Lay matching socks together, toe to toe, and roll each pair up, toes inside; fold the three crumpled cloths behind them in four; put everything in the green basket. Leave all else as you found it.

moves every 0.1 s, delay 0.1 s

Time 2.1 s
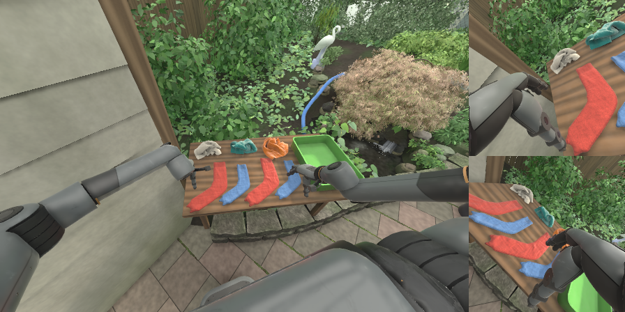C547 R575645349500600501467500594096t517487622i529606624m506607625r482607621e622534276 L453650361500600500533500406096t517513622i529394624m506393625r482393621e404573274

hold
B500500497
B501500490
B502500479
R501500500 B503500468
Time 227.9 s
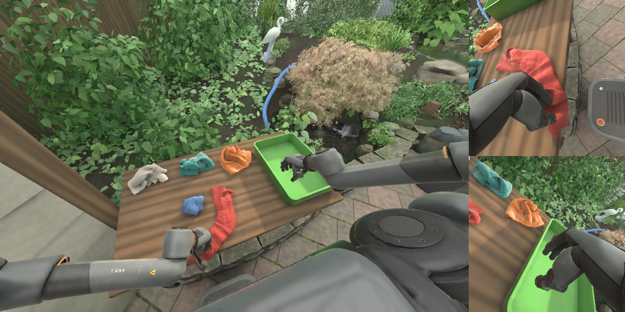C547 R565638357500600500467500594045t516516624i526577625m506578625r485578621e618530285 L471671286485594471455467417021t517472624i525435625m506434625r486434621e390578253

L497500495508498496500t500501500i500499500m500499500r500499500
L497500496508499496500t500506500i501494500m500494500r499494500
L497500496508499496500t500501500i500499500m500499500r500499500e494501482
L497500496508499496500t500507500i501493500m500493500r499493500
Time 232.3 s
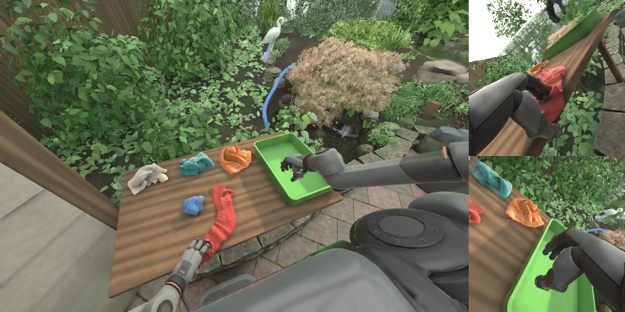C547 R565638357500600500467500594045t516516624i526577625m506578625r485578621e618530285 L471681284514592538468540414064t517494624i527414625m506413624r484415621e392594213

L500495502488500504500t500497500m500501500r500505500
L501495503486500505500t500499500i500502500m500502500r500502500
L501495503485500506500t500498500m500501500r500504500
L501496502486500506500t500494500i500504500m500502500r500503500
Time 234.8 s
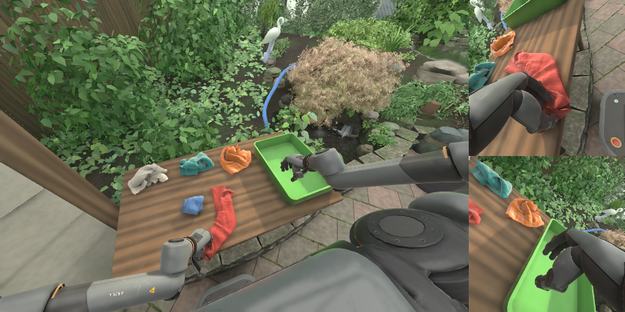C547 R565638357500600500467500594045t516516624i526577625m506578625r485578621e618530285 L472675289492598483457481412027t517474623i526431624m506430624r486432621e390587242

L503499506501503499500t500498500i500501500r500503500
L504499507503502498500t500501500i500500501r500498500
L503500507505501497500t500502501i500499501m500500501r500498500
L503500506506501497500t500502500i500499500
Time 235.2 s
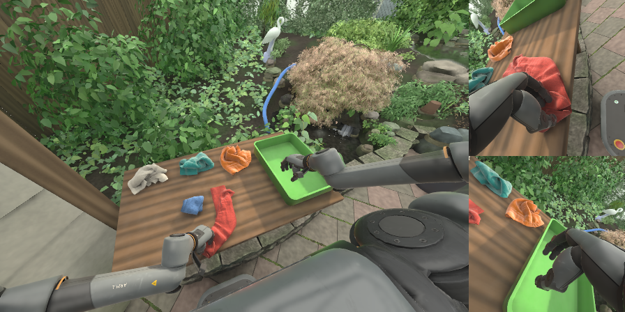C547 R565638357500600500467500594045t516516624i526577625m506578625r485578621e618530285 L474675292492599486453484413025t517473623i525432624m506431624r486434621e391586244

L503500506506501497500
L503500506506501497500
L503500505506501497500
L502501504505501497500
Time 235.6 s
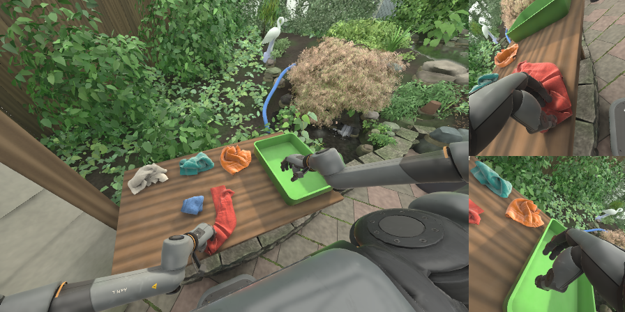C547 R565638357500600500467500594045t516516624i526577625m506578625r485578621e618530285 L476675295497600494451493413027t517475623i525432624m506431625r485431621e391588241

L502501504505501497500
L502502503505500497500
L501501502504500498500
L501500501
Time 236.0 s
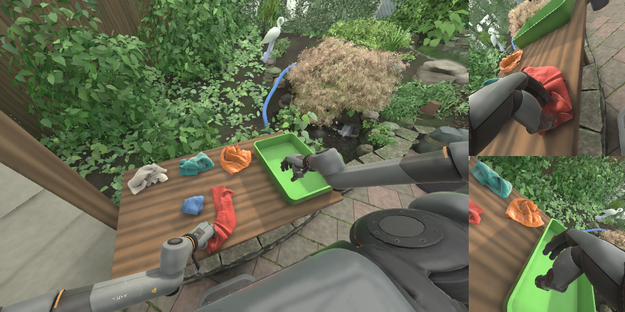C547 R565638357500600500467500594045t516516624i526577625m506578625r485578621e618530285 L477675297501600502450502414027t517475623i525432624m506431625r485431621e392591236

L500501501501500499500
hold
hold
hold
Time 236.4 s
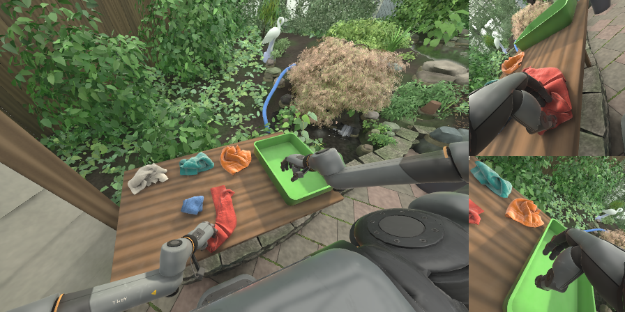C547 R565638357500600500467500594045t516516624i526577625m506578625r485578621e618530285 L477676298502600504450505414027t517475623i525432624m506431625r485431621e392591235

L500497499
L500493500
L500491500501500500500
L500490500
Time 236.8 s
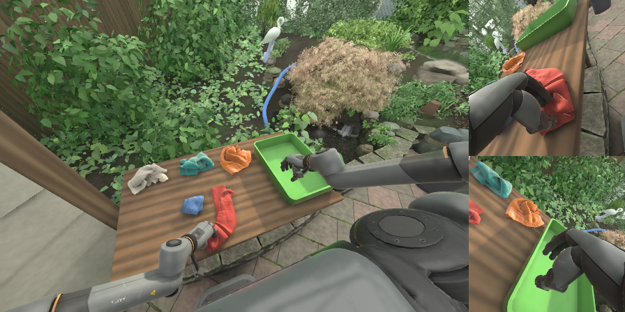C547 R565638357500600500467500594045t516516624i526577625m506578625r485578621e618530285 L477674298502600504450505414028t517475623i525431624m506431625r485431621e391591235

L500490499501500499500
L500492499t500501500i500499500m500499499r500499500
L498495495502500499500
L495496492503501499500t500502500i500498500m500498500r500498500
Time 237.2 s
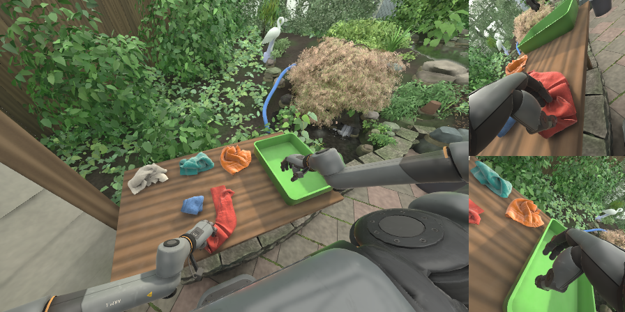C547 R565638357500600500467500594045t516516624i526577625m506578625r485578621e618530285 L477670297503600506450507414028t517475623i526431624m506431624r485430621e390589234

L492497486503501498500
L490498482503500498500t500503500i500497500m500498500r500498500e493493478
L490499483503500498500i500498500m500498500
L492499486
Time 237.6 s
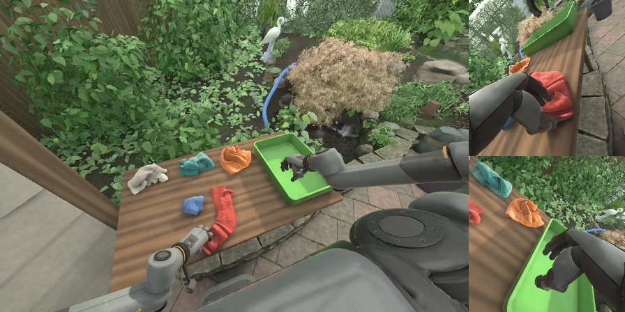C547 R565638357500600500466500594045t516516624i526577625m506578625r485578621e618530285 L473669291506599511450512415033t517478623i526429625m506429624r485428621e387588226

L495499492
hold
L500501500500500500500
hold
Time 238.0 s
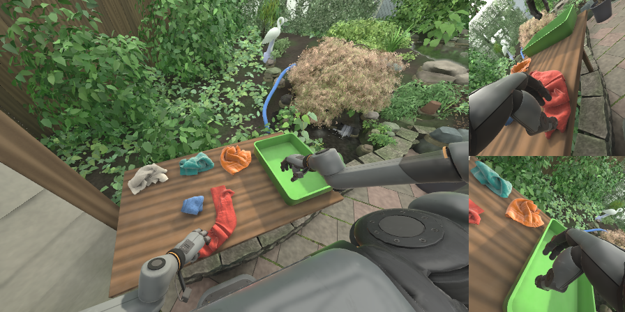C547 R565638357500600500467500594045t516516624i526577625m506578625r485578621e618530285 L472668289507599512449514415035t517479623i526428625m506428624r485428621e386586221

L500500500
hold
Lt500503500i500497500m500497500r500497500
L501500501499499501500
L502500502498499501500t500505500i500495500m500495500r500495500
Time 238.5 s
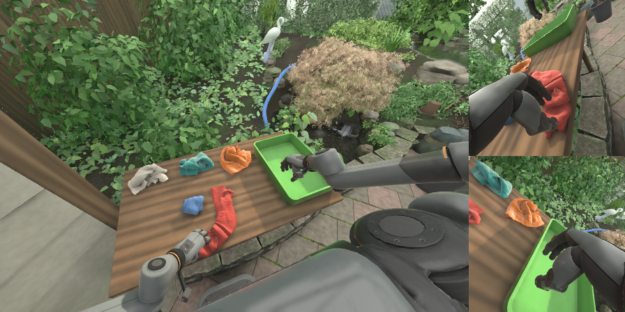C547 R565638357500600500467500594045t516516624i526577625m506578625r485578621e618530285 L472669289507599512450513415037t517480623i526427625m506426625r485427621e386586221

L503500502497499502500
L503500502496499502500t500504500i500496500m500496500r500496500
L503500503496498502500t500504500i500496500m500496500r500496500
L504501503496498502500t500504500i500496500m500496500r500496500
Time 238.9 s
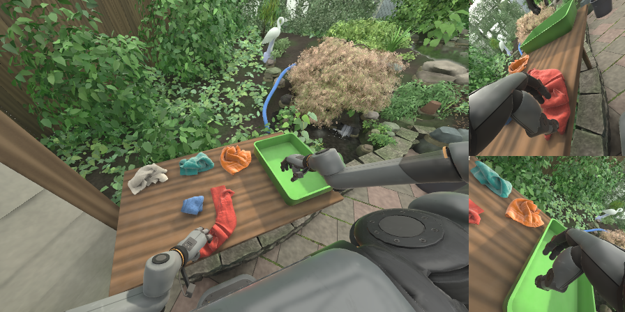C547 R565638357500600500467500594045t516516624i526577625m506578625r485578621e618530285 L473669289504600507451508413046t517484623i526422625m506422625r485422621e386586225

L504500503496498503500t500505500i500496500m500496500r500495500
L504500502495498503500i500497500m500497500
L504501502495499503500t500505500i500495500m500495500r500495500
L504501503495499502500i500497500m500497500
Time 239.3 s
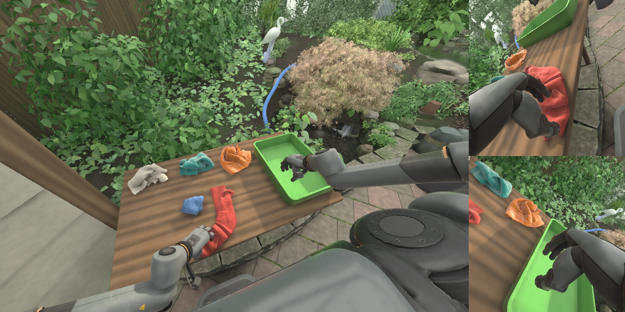C547 R565638357500600500467500594045t516516624i526577625m506578625r485578621e618530285 L474669290500600500453500412056t517489623i527417625m506417625r484417621e388587231

L502501503495498502500t500505500i500495500m500495500r500495500
L502501502495498503500i500497500m500497500r500497500
L502501501495499503500t500506500i501494500m500494500r500495500
L502502501495499502500t500503500i500497500m500497500r500497500
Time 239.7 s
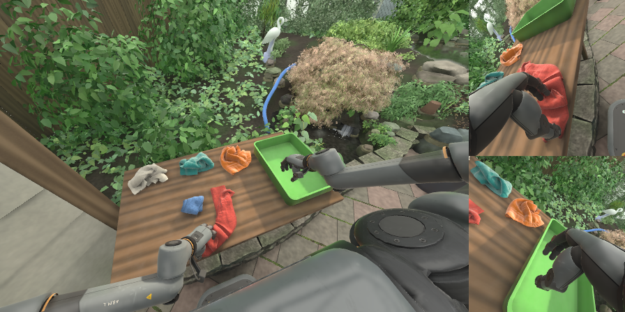C547 R565638357500600500467500594045t516516624i526577625m506578625r485578621e618530285 L475670291496600492456491411065t516494623i527412625m506412625r484412621e389588236

L501504501495499502500t500504500i500497500m500496500r500496500
L500506500495499503500i500498500
L500507500496500503500
L501507501496500502500t500502500i500498500m500499500r500499500
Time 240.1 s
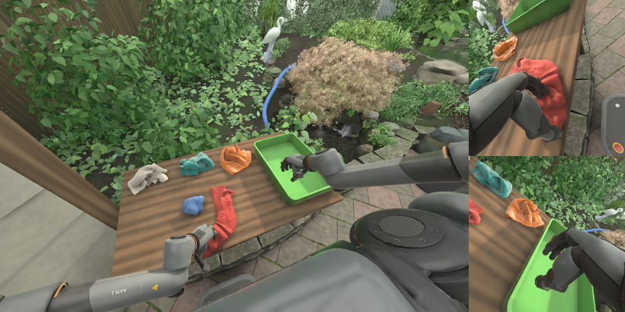C547 R565638357500600500467500594045t516516624i526577625m506578625r485578621e618530285 L476672291492599485457483411073t516498623i528409625m506408625r483408621e391588241

L500507501497499501500m500499500e503500509
L500505499498499501500e502500505
L500503497499499500500e501502499
L499503494500498500500e499503494
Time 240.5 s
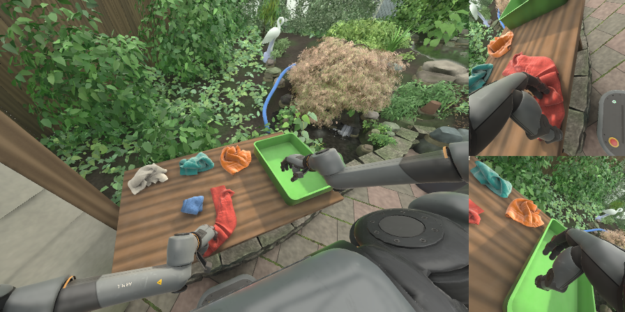C547 R565638357500600500467500594045t516516624i526577625m506578625r485578621e618530285 L476674291491598481458479412076t516500623i528407625m506407624r483407621e392588244

L498503490501498500500e498503490
L497503487501498499500r500499500e497502487
L496503486502498499500e496501486
L496503486502498499500e497502485
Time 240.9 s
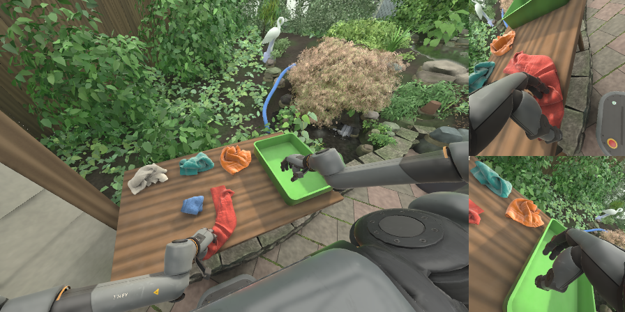C547 R565638357500600500467500594045t516516624i526577625m506578625r485578621e618530285 L475674287493598483461482410077t516500623i528406625m506407624r483407621e392589240

L497503487502497499500e497502484
L498503488503498499500
L498503491503499499500i500501500
L498503493504499498500t501501500m500499500
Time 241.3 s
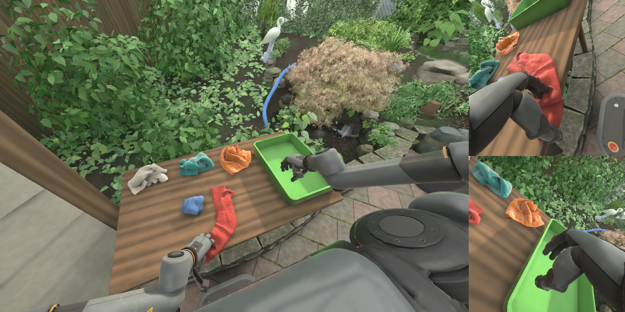C547 R565638357500600500467500594045t516516624i526577625m506578625r485578621e618530285 L474675283495599488463487408077t516500623i528406625m506407624r483407621e390590234

L498504496506499498500
L498505497508499497500i500500501r500499500
L498506497511500496500
L498507497513500495500t500501500i500499500m500498500r500499500
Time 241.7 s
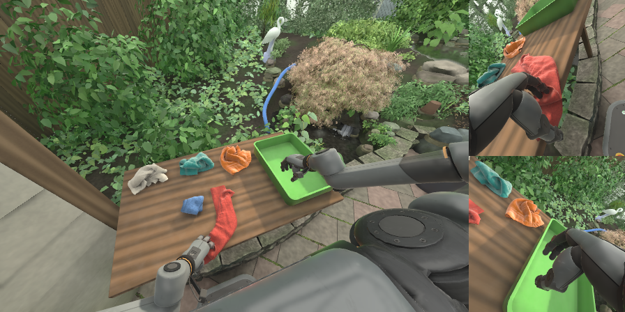C547 R565638357500600500467500594045t516516624i526577625m506578625r485578621e618530285 L474676282499600499464498407078t517501623i528406625m506406624r483406621e390591227

L499508497514500494500m500498501r500499500
L499509497515500494500i500498500m500497501r500499500
L498509497515500495500t500501500i500498500r500499500e507507476
L499508497513500495500i500498500m500498500r500499500
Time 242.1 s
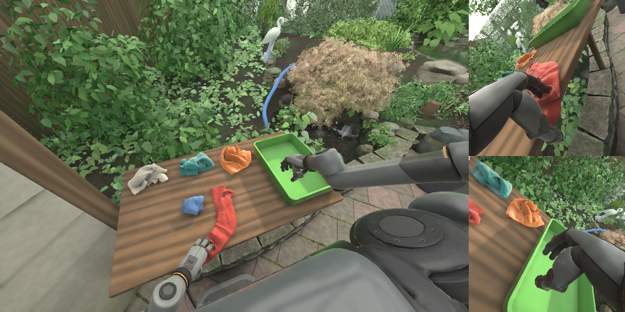C547 R565638357500600500467500594045t516516624i526577625m506578625r485578621e618530285 L474679281507598520465522409081t517502623i528405625m506404625r483405621e392594214

L499507497511500496500r500499500
L499506498507500497500
L500503499503500498500
Li500501500m500501500
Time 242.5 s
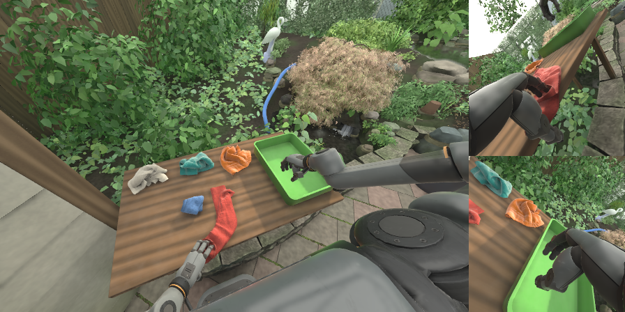C547 R565638357500600500467500594045t516516624i526577625m506578625r485578621e618530285 L474681281512593534467536413084t517502623i528403625m506402625r483404621e394596210

hold
Lm500502500
L500501500500501500500t500498500i500504500m500504500r500502500
L499501501501503500500t500495501i500502501m500501500r500504500
L499500503502506499500t500497500i500502500m500501500r500502500
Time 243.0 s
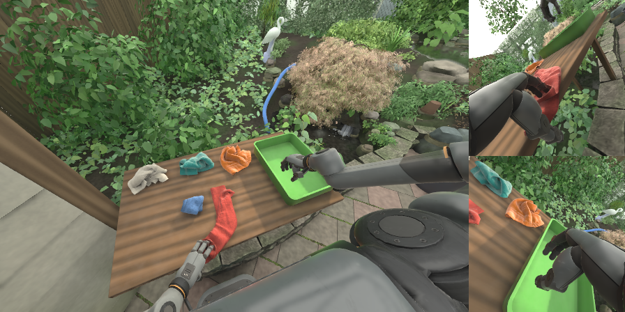C547 R565638357500600500467500594045t516516624i526577625m506578625r485578621e618530285 L474681281513593534466537413081t517501623i528404625m506404625r483405621e394596210

L499500504502507499500t500499500i500502500r500504500
L498501504502508499500t500496500i500503500m500501500
L498500505502508499500t500498500i500501500r500502500
L498500505502507499500t500495500i500505500m500505500r500505500
